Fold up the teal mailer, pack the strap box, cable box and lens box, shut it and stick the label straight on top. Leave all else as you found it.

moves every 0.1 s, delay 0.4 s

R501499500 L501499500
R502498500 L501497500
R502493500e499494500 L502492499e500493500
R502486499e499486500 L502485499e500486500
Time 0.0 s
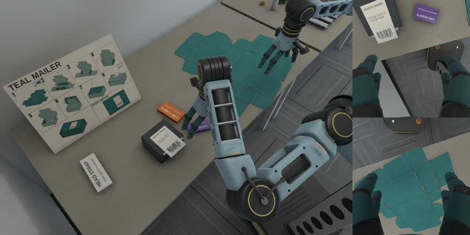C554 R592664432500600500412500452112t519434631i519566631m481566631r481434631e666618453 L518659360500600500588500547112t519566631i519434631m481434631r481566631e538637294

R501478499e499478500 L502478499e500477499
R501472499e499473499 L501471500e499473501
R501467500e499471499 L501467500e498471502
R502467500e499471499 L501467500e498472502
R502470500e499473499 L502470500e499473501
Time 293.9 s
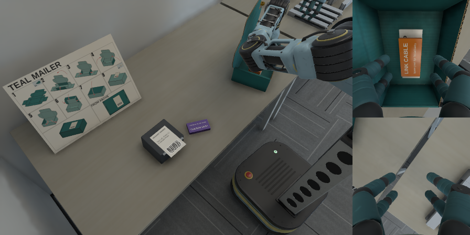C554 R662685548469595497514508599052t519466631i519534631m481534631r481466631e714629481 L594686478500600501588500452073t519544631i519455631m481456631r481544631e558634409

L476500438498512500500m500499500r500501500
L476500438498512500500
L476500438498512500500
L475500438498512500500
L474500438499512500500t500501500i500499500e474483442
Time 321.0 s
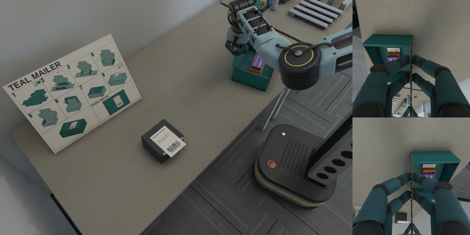C554 R591664519488595472589498454000t519494630i519507631m481507630r481494630e675616531 L557664453516595526411502545000t519506630i519493630m481494630r481506630e573607366

R505499496500515500500 L506499498500485501500
R506498495500521500500 L508499498500479500500
R507498494501523500500 L509498498500477500500
R507499493501523500500 L509499498500476500500
R506500493500523500500 L509499499499476500500
R505500493500524500500 L508500499499477500500
R505499493500524500500 L508499500500477500500
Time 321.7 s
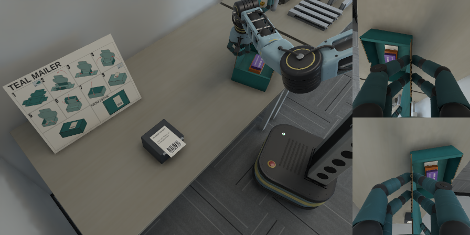C554 R592664518482595476577498437000t519494630i519507631m481507630r481494630e679617531 L559664453509595529403502526000t519506630i519493630m481494630r481506630e574608363

R505499492500524500500 L509500500500477501500
R505499492500523500500 L509499501500476501500
R504499491500523501500 L509499501500476501500
R504500491500524501500 L509500502500476500500
R504500491501524501500 L509500502500476501500
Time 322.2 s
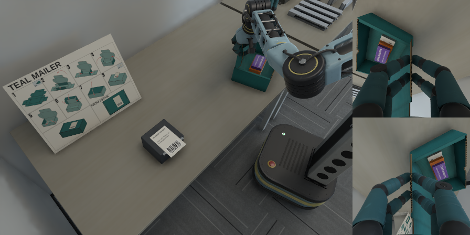C554 R594664516475595484551499414000t519494630i519507630m481507630r481494630e684619531 L562664452499595530400501491000t519506630i519493630m481494630r481506630e575609360

R503500491501524501500 L509500502501476501500
R503499491500523501500 L509500502501477501500
R503499491500523501500 L509500503501477501500
R502500491500523501500 L509500503501477501500
R501500491501523502500 L508500504501476501500
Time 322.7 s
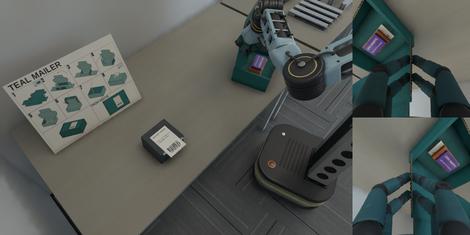C554 R596664513470595495518500402000t519494630i519507630m481507630r481494630e687622529 L565664453487595527410500457000t519506630i519493630m481494630r481506630e577612361

R501500491501523502500 L508500504501476502500
R502500490500523503500 L508500504501477502500
R504500490501523504500 L510500503503478504500
R506502489502522507500 L512502501504479505500
R509504488503520510500 L515504499506480508500
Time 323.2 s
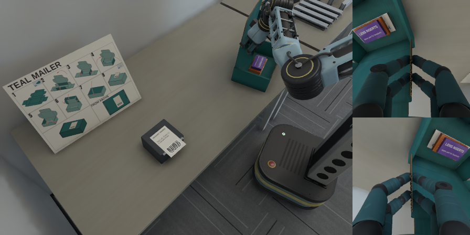C554 R596664510468595506483501401000t519494630i519506630m481507630r481494630e687626526 L568664454477595522430500428000t519506630i519493630m481494630r481506630e578616366

R512506487504518513500 L517506497508482511500
R516509488506512516500 L519509494509488515500
R519512488509505518500 L521512491510494518500e511510489
R521515489510501520500 L521514489510499520500t500479488m500532478r500471480
R521516490511499521500 L521516489510501521500
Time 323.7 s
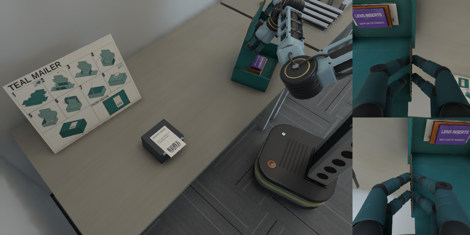C554 R599665506462590520453500412000t519494630i519506630m481507630r481494630e690630521 L572666455462591519455500410000t519506630i519493630m481494631r481506630e582621369

R520519491511498521500 L519518489510502521500
R519520491512498520500 L518520490510502521500
R518522492512497520500 L517521490510502522500
R518523492512497520500 L517522490509502522500
R516524493512498520500 L515523491509502522500
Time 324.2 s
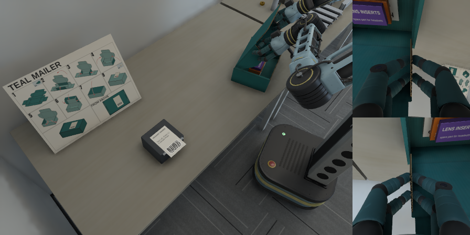C554 R606671502439572533450498413000t519494630i519506630m481507631r481495630e707631519 L580671451438572530459502409000t519506630i519493630m481494631r481506630e587626364

R515526494512498520500 L513524492509502521500
R513526494512499520500 L512525493510501521500e517515510
R512526494511498519500 L511524494509501520500
R509519495508499513500 L508516496507501514500
R506510497504499507500
